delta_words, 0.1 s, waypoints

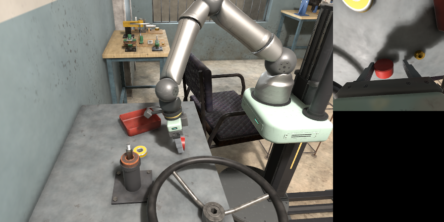R 51 564 668, 22 98 0, 1 0 100, 80. Base. Camera 589, 0 54 84, 100 0 0

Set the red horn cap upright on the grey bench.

R left 1 up 3 tipright 22 B500500500
